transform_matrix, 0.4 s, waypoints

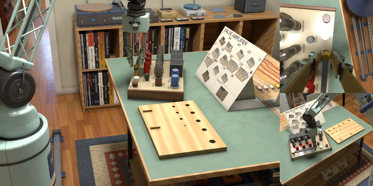R 581 382 132, 0 0 -100, -93 38 0, 34. Camera 233 -1270 809, 19 87 -45, 98 -22 0
matrix: -0.378 -0.926 -0.004 0.581 -0.926 0.378 0.001 0.382 0.001 0.004 -1.000 0.132; gripper: 0.034

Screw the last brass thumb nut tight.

matrix: -0.380 -0.925 -0.003 0.586 -0.925 0.380 0.001 0.373 0.000 0.003 -1.000 0.232
